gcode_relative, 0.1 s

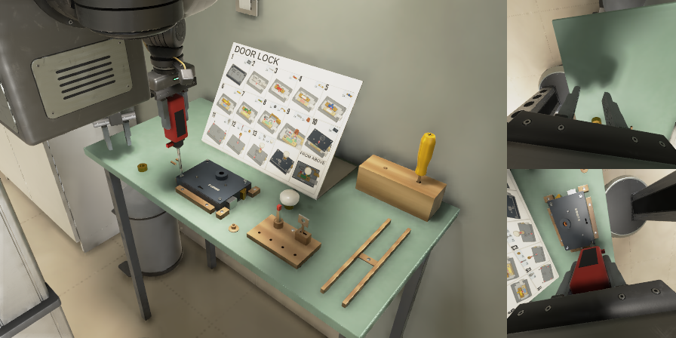R 341 71 196, 0 0 -100, -100 0 0, 42. L 315 313 46, 0 0 -100, 94 -34 0, 41. Base. Camera -173 -649 659, 60 56 -57, 68 -74 0

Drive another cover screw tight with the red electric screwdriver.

T1 G91 G1 X0.0 Y0.0 Z-0.9 A0.0 B0.0 C0.0 S31.9
